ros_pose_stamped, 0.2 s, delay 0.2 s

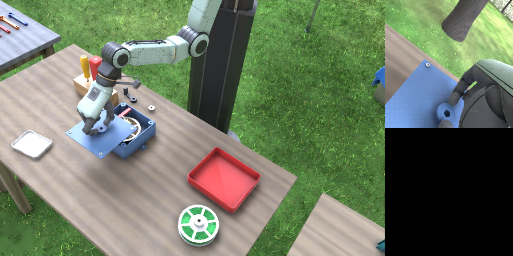R 586 -304 141, -1 0 -100, 91 -41 -1, 16, tips 23 31 130, 24 79 132, 8 54 77, -14 51 68. Camera 1288 113 1021, -67 -10 -74, -22 97 7
pose: {position: {x: 0.5860, y: -0.3040, z: 0.1407}, orientation: {x: -0.840, y: -0.543, z: 0.004, w: 0.005}}
gripper: {position: 0.0162}
thumb: {thumb_x: 0.0225, thumb_y: 0.0311, thumb_z: 0.1298}
index: {index_x: 0.0237, index_y: 0.0786, index_z: 0.1317}
middle: {middle_x: 0.0083, middle_y: 0.0541, middle_z: 0.0765}
ring: {ring_x: -0.0137, ring_y: 0.0514, ring_z: 0.0683}

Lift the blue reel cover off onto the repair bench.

pose: {position: {x: 0.6607, y: -0.3279, z: 0.1083}, orientation: {x: -0.840, y: -0.542, z: 0.002, w: 0.000}}
gripper: {position: 0.0006}
thumb: {thumb_x: 0.0233, thumb_y: 0.0431, thumb_z: 0.1246}
index: {index_x: 0.0260, index_y: 0.0647, index_z: 0.1247}
middle: {middle_x: 0.0083, middle_y: 0.0541, middle_z: 0.0764}
ring: {ring_x: -0.0137, ring_y: 0.0514, ring_z: 0.0679}
